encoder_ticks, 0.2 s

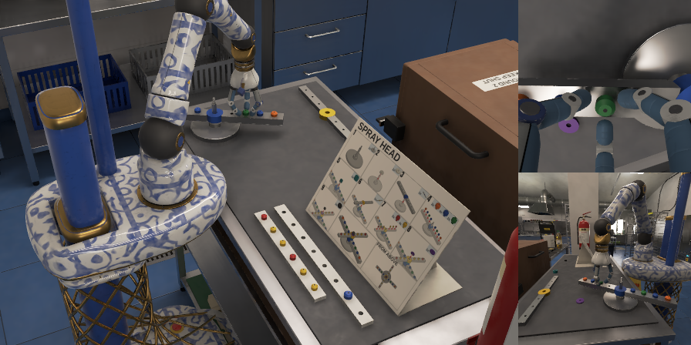R joints -43 33 -3 101 0 47 -79, 422 301 89, 1 -3 -100, -49 87 -3, 31, tips 0 -24 147, 20 12 147, -20 12 147. Torso joints 577. Base. Camera -294 -1322 1206, 34 72 -61, 90 -43 0
1557,2428,2009,3194,2053,2579,1145,31,0,-24,147,20,12,147,-20,12,147,577,0,0,2048

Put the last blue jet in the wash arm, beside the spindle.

1557,2415,2009,3189,2052,2596,1146,32,0,-24,147,21,12,147,-20,12,146,577,0,0,2048
